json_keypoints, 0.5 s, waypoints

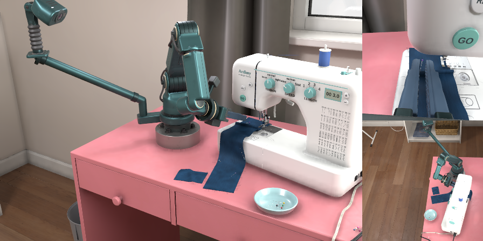R 121 173 110, -46 79 -41, 86 51 0, 9. Camera 1266 -214 587, -91 16 -37, 19 98 -3
{"arm": {"points": [176.2, 78.8, 158.7, 108.6, 166.3, 109.8, 133.2, 180.7, 109.8]}}

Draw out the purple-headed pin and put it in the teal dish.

{"arm": {"points": [162.3, 112.1, 143.9, 90.9, 196.5, 95.0, 115.5, 212.3, 95.1]}}
